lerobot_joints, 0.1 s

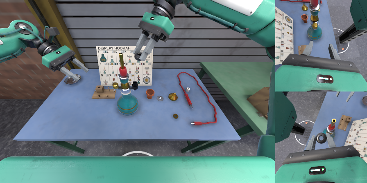R joints 112 32 -82 100 -42 81 -46, 460 -7 383, -29 50 -82, 87 50 -1, 38. L joints 122 69 -111 109 -35 77 -70, 477 261 281, -19 -68 -71, -96 26 0, 56. Torso joints 474. Base. Head 0 48. Camera 133 1 543, 67 0 -75, 0 -100 0
{"right_j1.pos": 112.4, "right_j2.pos": 32.1, "right_j3.pos": -82.3, "right_j4.pos": 100.1, "right_j5.pos": -41.5, "right_j6.pos": 80.6, "right_j7.pos": -45.8, "right_grip.pos": 35, "left_j1.pos": 121.9, "left_j2.pos": 68.7, "left_j3.pos": -110.8, "left_j4.pos": 108.8, "left_j5.pos": -35.0, "left_j6.pos": 77.4, "left_j7.pos": -69.7, "left_grip.pos": 51, "t1.pos": 473.7, "forward.pos": 0.0, "left.pos": 0.0, "turn_left.pos": 0.0, "pan.pos": 0.0, "tilt.pos": 48.0}

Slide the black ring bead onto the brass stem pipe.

{"right_j1.pos": 115.8, "right_j2.pos": 27.0, "right_j3.pos": -81.1, "right_j4.pos": 93.0, "right_j5.pos": -39.2, "right_j6.pos": 83.5, "right_j7.pos": -45.0, "right_grip.pos": 26, "left_j1.pos": 121.9, "left_j2.pos": 68.7, "left_j3.pos": -110.8, "left_j4.pos": 108.7, "left_j5.pos": -34.9, "left_j6.pos": 77.5, "left_j7.pos": -69.7, "left_grip.pos": 51, "t1.pos": 473.3, "forward.pos": 0.0, "left.pos": 0.0, "turn_left.pos": 0.0, "pan.pos": 0.0, "tilt.pos": 48.0}
